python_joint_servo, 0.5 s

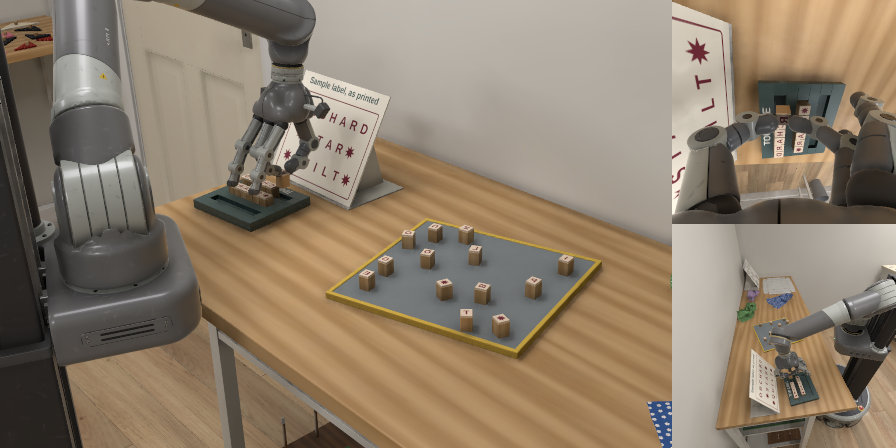R joints -90 46 -60 98 18 86 143, 397 396 71, -14 -8 -99, -87 -46 16, 12, tips 0 -19 158, 30 94 176, 0 16 160, -30 95 176. Torso joints 679. Base. Camera 45 -1201 748, 24 87 -44, 95 -30 -5
arm.servo_j([-1.574, 0.809, -1.054, 1.714, 0.311, 1.499, 2.500])
arm.gripper.move(0.012)
arm.move_thumb(0.000, -0.019, 0.158)
arm.move_index(0.030, 0.094, 0.176)
arm.move_middle(0.000, 0.016, 0.160)
arm.move_ring(-0.030, 0.095, 0.176)
torso.move(0.679)
base.move(0.000, 0.000, 0.000)

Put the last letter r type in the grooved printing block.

arm.servo_j([-1.541, 0.856, -1.013, 1.664, 0.306, 1.548, 2.503])
arm.gripper.move(0.000)
arm.move_thumb(0.000, -0.014, 0.155)
arm.move_index(0.030, 0.095, 0.176)
arm.move_middle(0.000, 0.009, 0.156)
